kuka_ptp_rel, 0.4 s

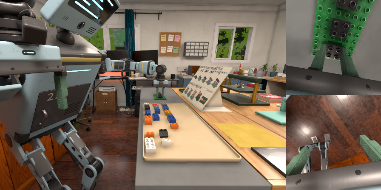R joints 150 65 -95 122 -69 101 -121, 403 -300 1002, -1 1 -100, 0 -100 -1, 110. L joints 129 96 -101 98 89 -86 -63, 379 603 829, 0 0 -100, 91 41 0, 30. Torso joints 334. Base. Camera 689 -438 1097, -39 89 -24, 91 41 1

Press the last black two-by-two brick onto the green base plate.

R: PTP_REL {A1 0.07, A2 0.56, A3 0.06, A4 0.26, A5 -0.01, A6 0.06, A7 -0.24}
L: PTP_REL {A1 0.62, A2 0.18, A3 1.81, A4 0.60, A5 0.32, A6 -2.38, A7 0.41}
L: GRIP(45.4)
